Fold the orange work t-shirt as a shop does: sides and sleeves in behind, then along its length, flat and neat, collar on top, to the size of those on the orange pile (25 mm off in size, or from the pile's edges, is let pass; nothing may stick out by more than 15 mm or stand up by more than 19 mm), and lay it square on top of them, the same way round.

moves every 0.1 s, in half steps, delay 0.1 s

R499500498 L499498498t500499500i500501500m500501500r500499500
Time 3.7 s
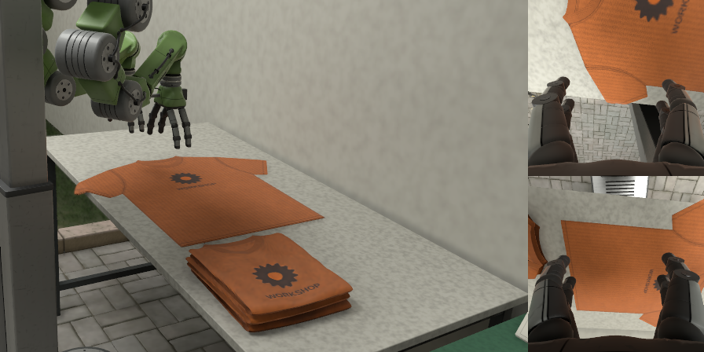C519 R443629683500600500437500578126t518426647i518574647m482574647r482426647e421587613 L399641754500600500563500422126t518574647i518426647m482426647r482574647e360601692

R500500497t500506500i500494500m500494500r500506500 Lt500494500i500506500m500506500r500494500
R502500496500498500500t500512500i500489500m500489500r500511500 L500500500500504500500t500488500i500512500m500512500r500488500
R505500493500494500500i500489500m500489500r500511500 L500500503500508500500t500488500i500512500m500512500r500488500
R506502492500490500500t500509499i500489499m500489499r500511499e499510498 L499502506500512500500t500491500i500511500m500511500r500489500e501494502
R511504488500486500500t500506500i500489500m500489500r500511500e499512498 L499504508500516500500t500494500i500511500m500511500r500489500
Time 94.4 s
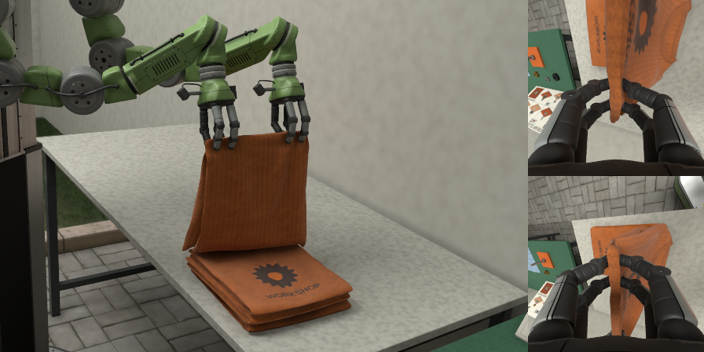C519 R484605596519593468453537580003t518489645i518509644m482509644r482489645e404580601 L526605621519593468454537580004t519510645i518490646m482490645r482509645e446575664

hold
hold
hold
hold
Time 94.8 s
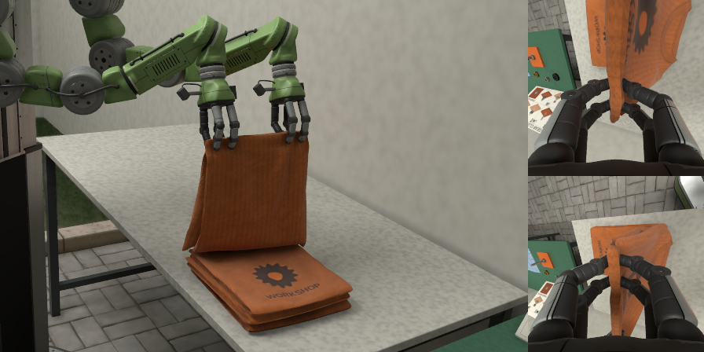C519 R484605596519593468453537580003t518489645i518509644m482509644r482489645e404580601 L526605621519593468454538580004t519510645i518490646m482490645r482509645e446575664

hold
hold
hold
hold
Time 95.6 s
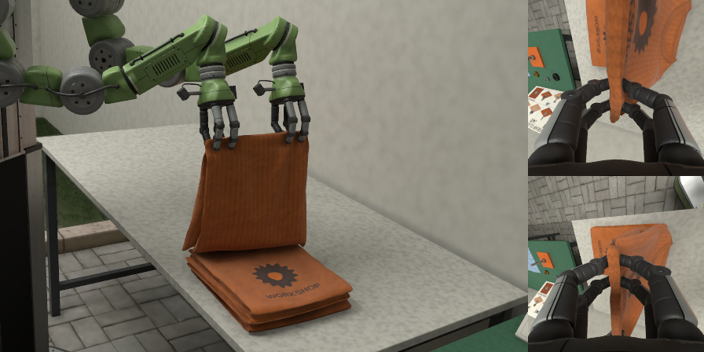C519 R484605596519593468453537580003t518489645i518509644m482509644r482489645e404580601 L526605621519593468454538580004t519510645i518490646m482490645r482509645e446575664

R499514494502500502500 L499514494502498502500
R500522490 L501520492
R503530485504500501500 L504528487504500501500
R505534485507500503500 L505534483507500503500
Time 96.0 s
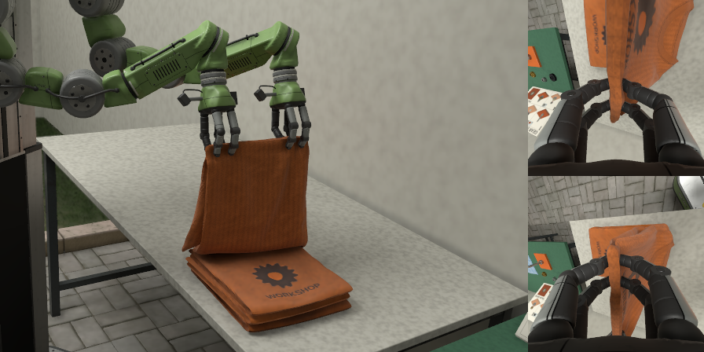C519 R485609595518593469453536581003t518489645i518509644m482509644r482489645e404582600 L527609620518593469453536580004t519510645i518490646m482490645r482509645e446575663

R507536481507500503500 L507536481507500503500
R506536479505500503500 L507536481504500501500
R507536481504500501500 L507536481504500501500
R507534481504498501500 L506532479504500501500
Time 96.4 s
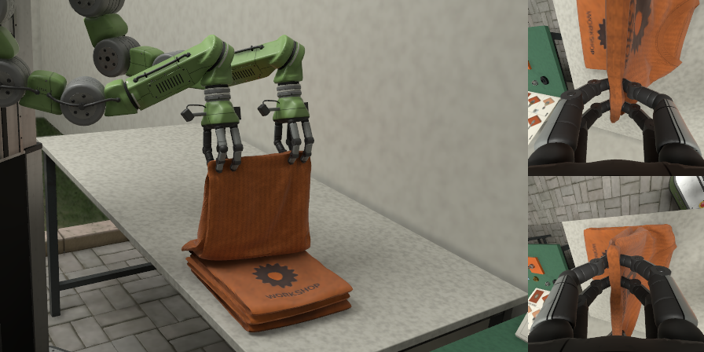C519 R487618591515595473452531582003t518489645i518509644m482509644r482489645e406586597 L529618616516595473452531582004t519510645i518490646m482490645r482509645e449576660

R508534478504498501500 L508534478504500501500
R510532476504500501500 L508532478504500501500
R508528478504500501500 L509528480504500501500
R507520483504500501500 L507520483502500502500
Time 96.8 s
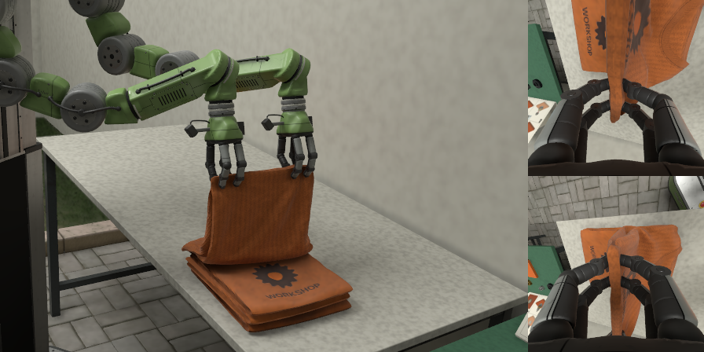C519 R490625586514596476451527583003t518489645i518509644m482509644r482489645e407588595 L532625611514596477451527583004t519510645i518490646m482490645r482509645e452575656

R502514489 L502512487
R499508494 L499506494
L498502498
hold
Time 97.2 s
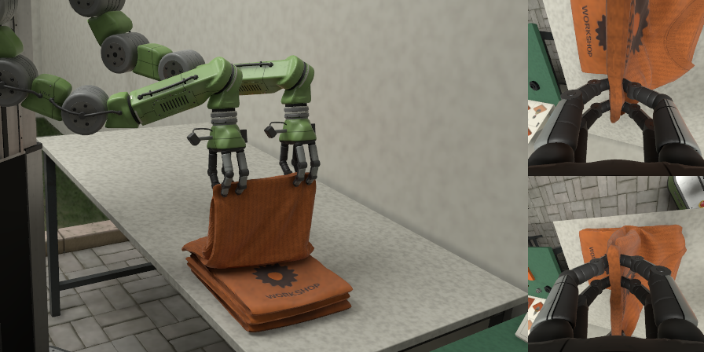C519 R490628584513596477451526583003t518489645i518509644m482509644r482489645e408589594 L533628609513596477451526583004t519510645i518490646m482490645r482509645e453574655

hold
R498498498 L498498500502500500500
hold
hold
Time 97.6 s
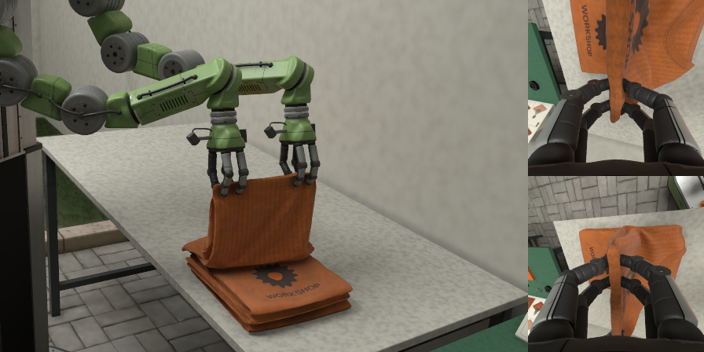C519 R490628585514596477451527583003t518489645i518509644m482509644r482489645e407589594 L533628609513597478451526583004t519510645i518490646m482490645r482509645e453574655

hold
L496496501
hold
hold
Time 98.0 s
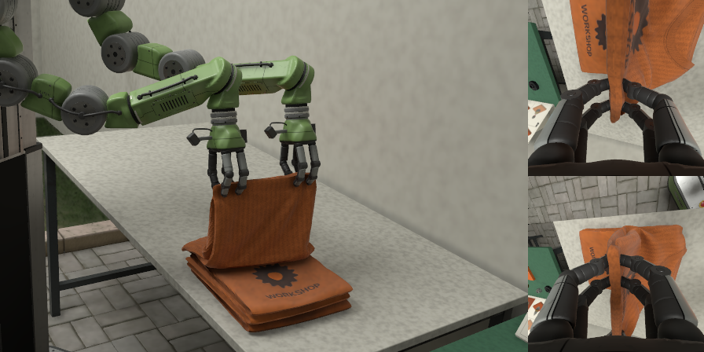C519 R490628584514596477451527583003t518489645i518509644m482509644r482489645e407589594 L533628609513597478451526583004t519510645i518490646m482490645r482509645e454574654

hold
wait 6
B501499500
B508494500
B519486500
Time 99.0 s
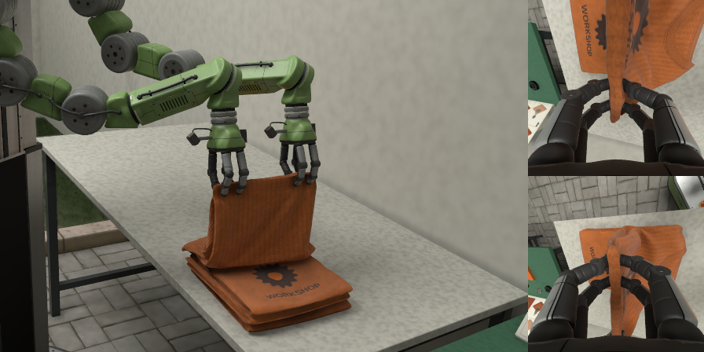C519 R491627584514596477451527583003t518489645i518509644m482509644r482489645e408589592 L533627609513596477451526583004t519510645i518490646m482490645r482509645e454574653

B529479501
R506506487502500502500 B530478501
B524482501
R498500498 B513491500
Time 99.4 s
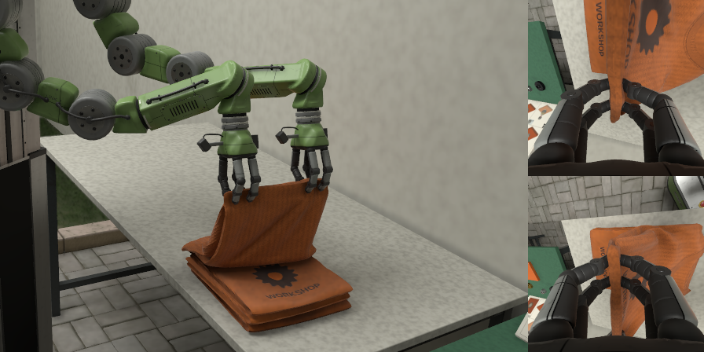C519 R498628572513597478451526583003t518489645i518509644m482509644r482489645e415589583 L541628597513597478451526583004t519510645i518490646m482490645r482509645e460574644

hold
hold
hold
hold
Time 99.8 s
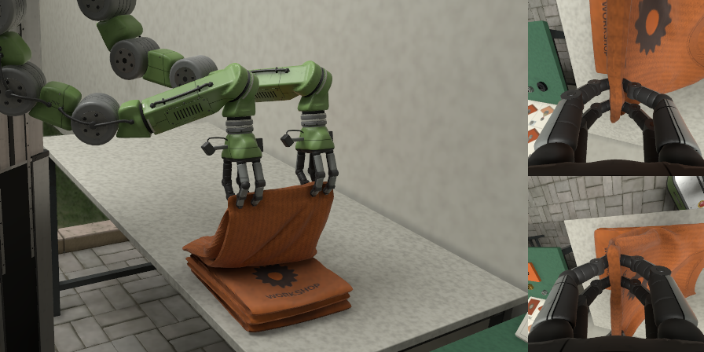C519 R498627573514596477451527583003t518489645i518509644m482509644r482489645e416589580 L541627597514596477451527583004t519510645i518490646m482490645r482509645e461575641

L504506489
hold
hold
hold
